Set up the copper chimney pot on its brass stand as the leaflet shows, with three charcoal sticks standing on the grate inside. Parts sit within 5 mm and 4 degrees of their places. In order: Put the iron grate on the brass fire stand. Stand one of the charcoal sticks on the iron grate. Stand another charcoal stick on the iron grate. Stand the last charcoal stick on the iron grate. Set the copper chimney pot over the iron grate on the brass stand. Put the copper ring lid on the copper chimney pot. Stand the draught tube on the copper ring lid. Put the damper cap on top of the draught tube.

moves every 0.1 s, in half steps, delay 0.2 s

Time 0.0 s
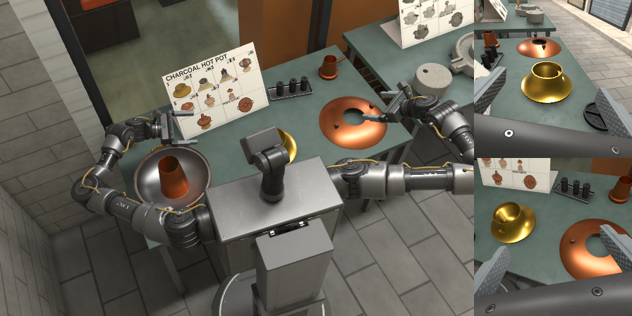C556 R607818520440557556564491577110e663775417 L445838515596520518515518403110e366820436

hold
B500500502
B499500506
B498500513
B497500520
B496500526
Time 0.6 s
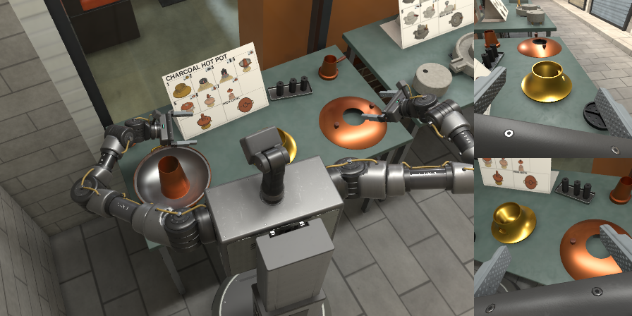C556 R605818521439557555562491578110e663775419 L444838514596520520516518403110e366820433

L497500499 B495500532
R498500501 B494500537
L499500498 B493500544
B492500549
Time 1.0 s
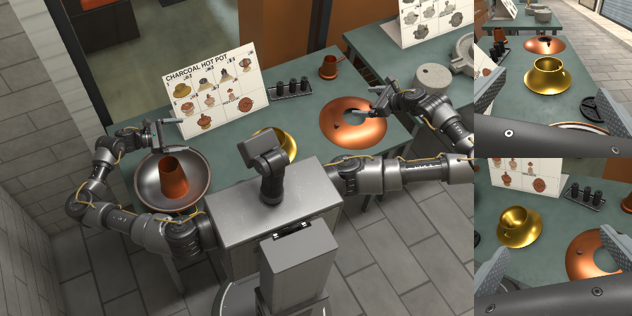C556 R595818526435557550556491582110e661775427 L435838506594520527524518405110e364819422

R497498499 B491500554
L499500498 B490500559
B490499564
B489499568
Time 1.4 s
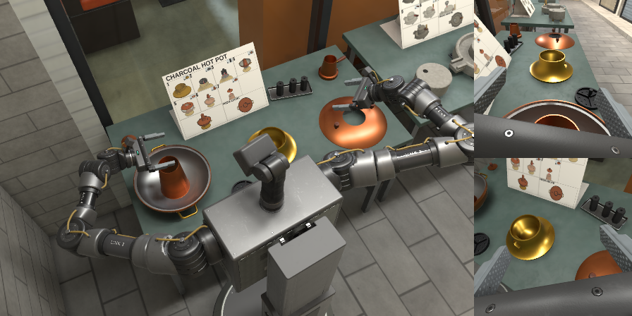C556 R573818534427557538541491591110e655775450 L419838487588520543540518410110e364819389

B489499571
B488499575
L499498498 B488499576
R500500500 B487499581
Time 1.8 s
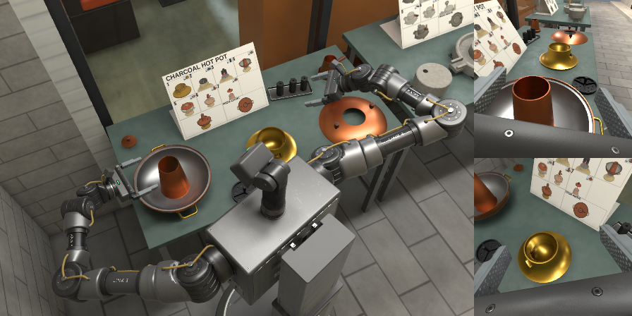C556 R548818538421557524524491597110e645775468 L405838463579520559556518419110e368819362

B487499583
B486499584
B486499584
L502500499 B486499585
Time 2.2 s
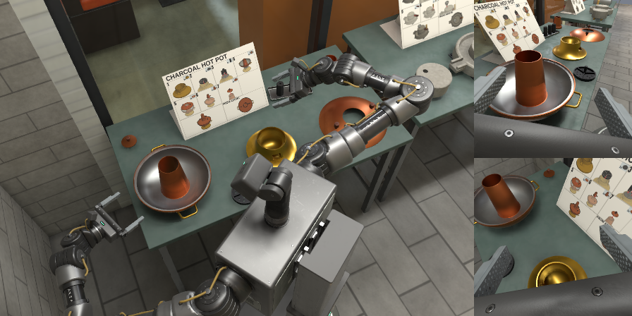C556 R514818537418557504499491600110e627775492 L394838429562520576574518435110e382819323

B486499587
B486499586
B487499584
R500500500 B487499584
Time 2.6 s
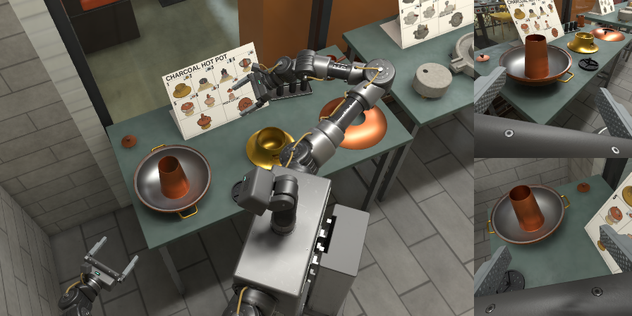C556 R477818525420557481471491595110e594775516 L393838387538520590589518459110e416819278

B487499583
B487499579
B487499578
B488499573
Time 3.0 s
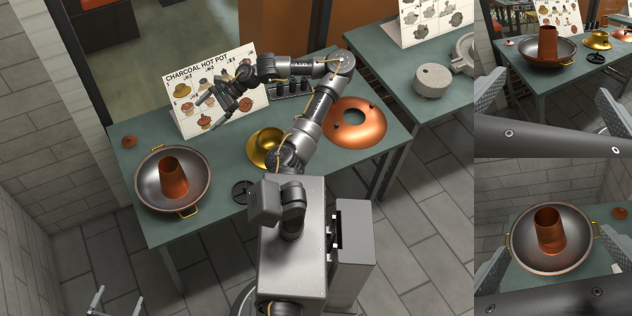C556 R448818506427557462448491585110e564775526 L401838352514520597597518482110e450819251

B489499570
R501500502 B490499567
B490499563
B490499559
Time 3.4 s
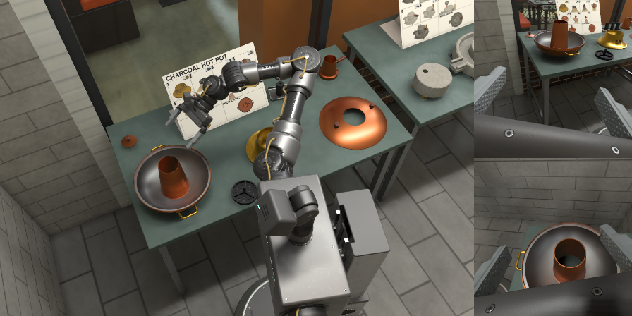C556 R429818485437557447432491572110e537775529 L415838324493520598598518503110e484819236

L501498502 B491499553
B493499547
B493499542
B494499536
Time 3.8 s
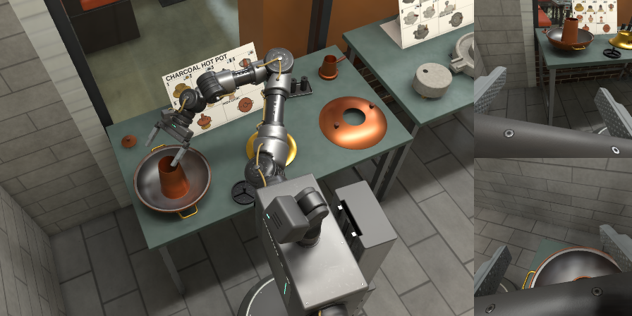C556 R417818466446557437421491560110e517775527 L429837305478520595596518519110e512819230

R501500502 L498500501 B495499530
B497499524
R501500502 B497499518
R499500503 L498500501 B498499512
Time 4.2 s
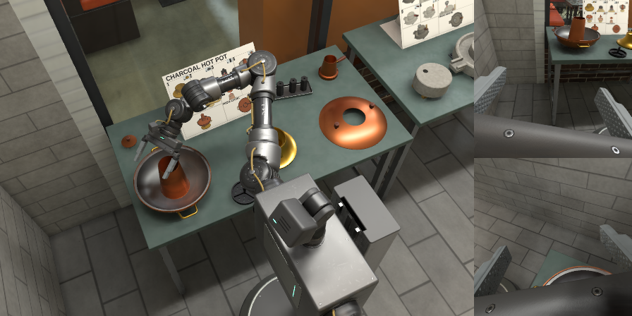C556 R412818456452557433416491553110e507775525 L438838296469520593594518527110e526819229

R501500502 L499500503
B496500497
B488500488
B478500477
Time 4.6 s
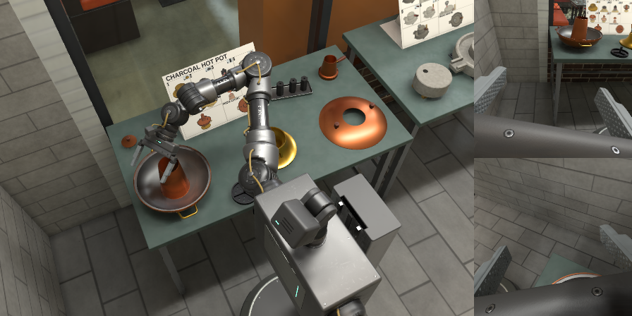C556 R411818453454557432414491551110e504775525 L441838294467520592594518530110e532819229

R509498506 B469501465
B460501454
R506498506 L502496506 B451502447
L502498503 B445503441
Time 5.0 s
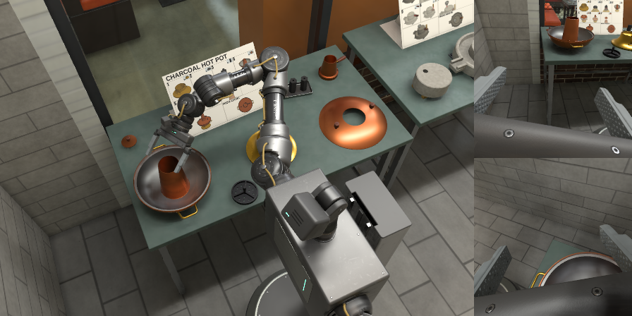C556 R429818470448557436419491558110e528775533 L445838309475520595596518522110e530820236

R503498501 B438504433
B434505431
B432505430
L503498501 B431505429
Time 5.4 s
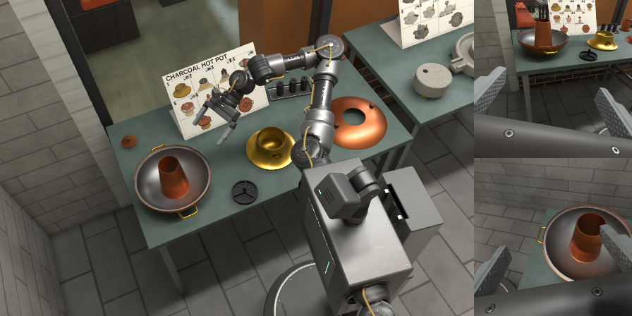C556 R471818500437557446431492572110e580775544 L457838339493520598598518504110e528820251

B430505430
B432505432
B436505436
B442504443
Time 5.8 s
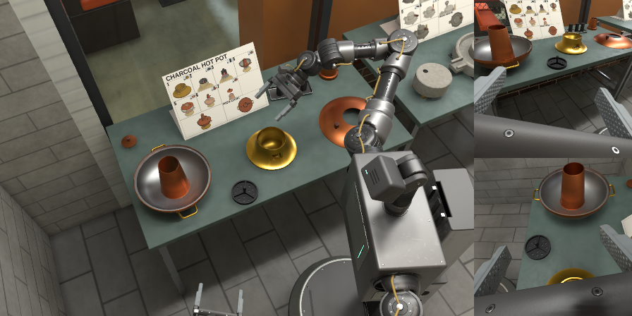C556 R518818522429557459445491583110e625775545 L475838366511520597597518486110e528820265

B447503450
L495502496 B455503458
R493500497 L495502496 B463502464
B473502474
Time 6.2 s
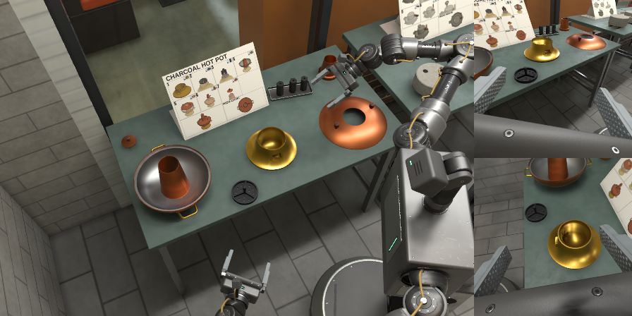C556 R570818534422556473462491592110e687775536 L499837390529520594593518468110e532820283

B482501484
R492502498 L493504497
hold
hold
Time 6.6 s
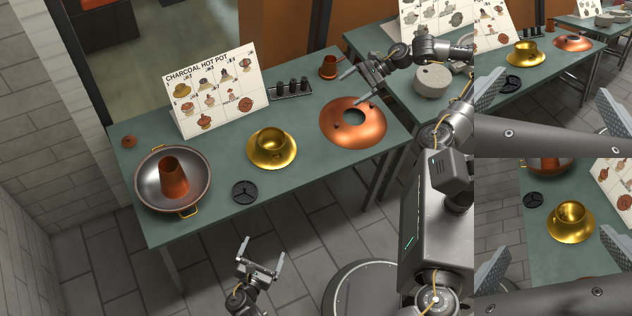C556 R586818536421556477467491594110e702775531 L507837396534520592591518463110e534820287

hold
hold
hold
hold
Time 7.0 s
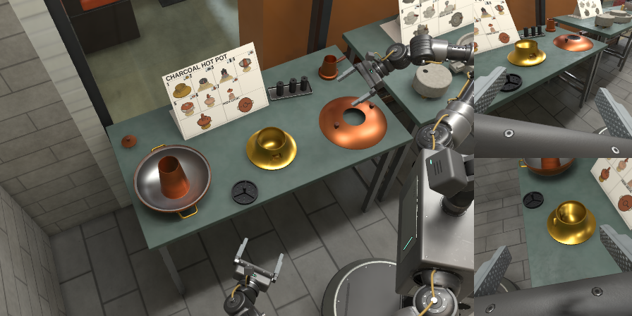C556 R585818536421557477467491594110e702775532 L506838395534520592591518463110e534819286

hold
hold
hold
hold
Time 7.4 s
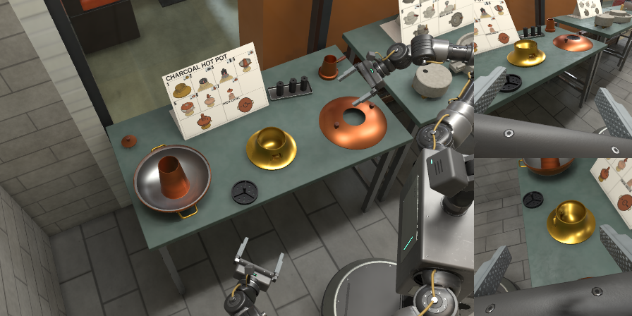C556 R585818536421557477467491594110e702775532 L506838395534520592591518463110e534819287

R500504500 L500504500
R500516500e500516500 L500516500e500516500
R500532500e500534500 L500534500e500534500
R500546500e500546500 L500548500e500546500
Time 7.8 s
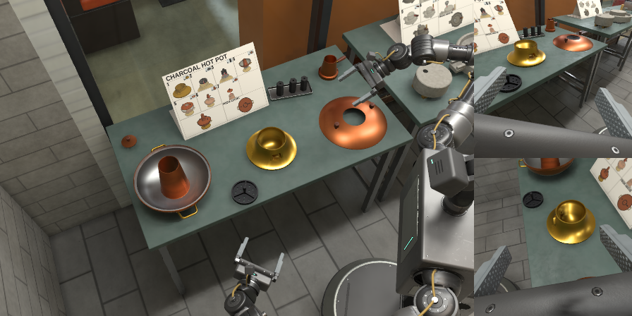C556 R585819536421557477467491594110e702776532 L506839395534520592591518463110e534820287

R500554500e500548500 L500554500e500550500
R500554500e500548500 L500552500e500550500
R500544500e500548500 L500544500e500546500
R500528500e500538500 L500528500e500536500
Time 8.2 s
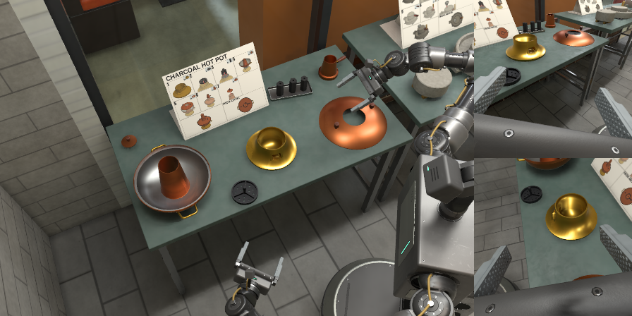C556 R585830536421557477467491594110e702785532 L506849395534520592591518463110e534830287

hold
hold
hold
hold
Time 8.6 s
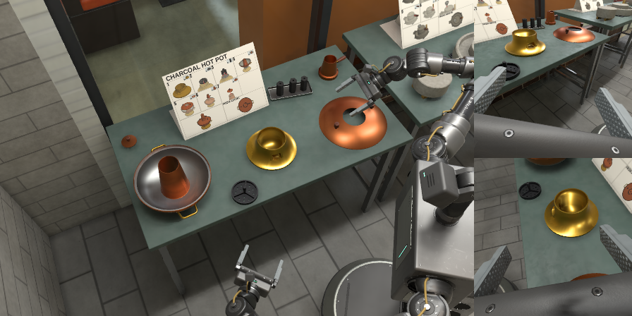C556 R585833536421557477467491594110e702790532 L506852395534520592591518463110e534835287

hold
R478512495500500500460
R455526489499500498460
R426542481499500498460
R408552475499502498460
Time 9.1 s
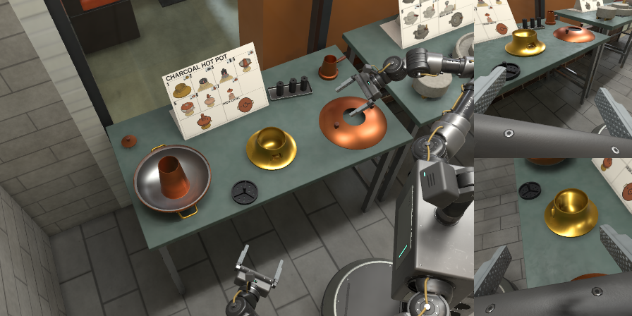C556 R582834535421557477467491594108e698791535 L506852395534520592591518463110e534835287

R400558466499502498460
R401558461499504498467
R401556456499504498500
R401554452499506498500
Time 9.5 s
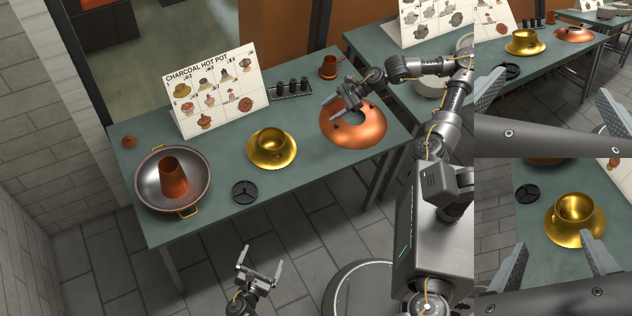C556 R567843531421557477467493594057e685796545 L506853395534520592591518463110e534835287

R403552448499508498500
R407550443499510498500
R410548437499510498500
R409546432497512499500
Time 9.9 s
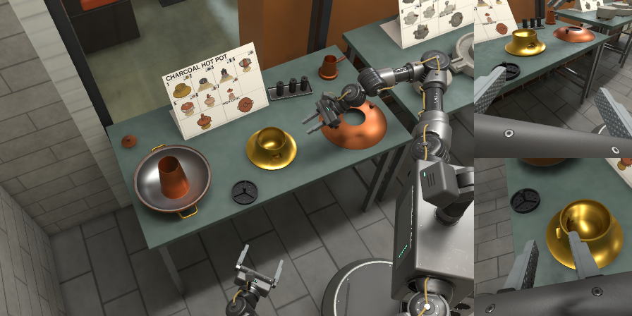C556 R545856520421558480471495596038e655813555 L506853395534520592591518463110e534835287

R411544431497514499500
R414544429499514498500e368562480
R416544428499516498500e368558468
R418544427499518498500e369550458
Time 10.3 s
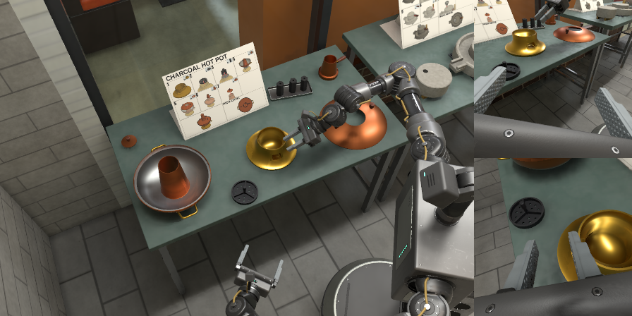C556 R526865507421559485479497598038e629828554 L506853395534520592591518463110e534835287

R418546424497522499500e370552445
R417546425497524499500e373550434
R419548428497526499500e382550423
R421550436499526498500
